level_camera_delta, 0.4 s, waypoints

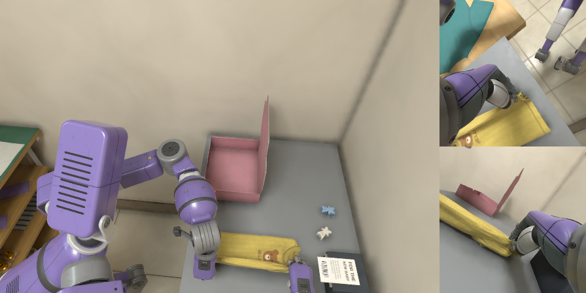R 231 950 341, 5 83 55, 8 -55 83, 0, tips 12 46 121, 20 58 125, 4 59 125, -12 53 122. L -43 951 372, 6 83 56, 8 -56 82, 0, tips 16 -44 123, 21 -57 126, 4 -55 124, -12 -51 121. Base. Camera 1002, 1 74 67, 100 -1 0

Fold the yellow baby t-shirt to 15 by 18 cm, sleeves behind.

R500503496499500500500t508530482i500477489m501489494r500500500 L499502495499500500500t505467480i499525489m501509496r500499501 B500500500
